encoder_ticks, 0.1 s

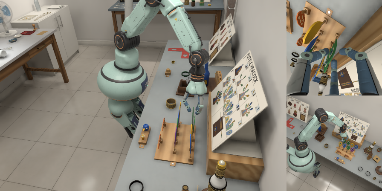R joints 34 31 102 -17 34 -20, 401 -354 933, -1 -27 -96, 100 -1 -1, 31, tips 0 -24 147, 20 12 146, -20 12 146. Torso joints 286. Base. Camera 400 -1211 1650, -23 77 -59, 97 23 -8
2440,2400,3207,1859,2433,1816,31,0,-24,147,20,12,146,-20,12,146,286,0,0,2048

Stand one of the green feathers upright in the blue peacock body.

2443,2416,3206,1852,2416,1822,32,0,-24,147,21,12,146,-21,12,146,286,0,0,2048
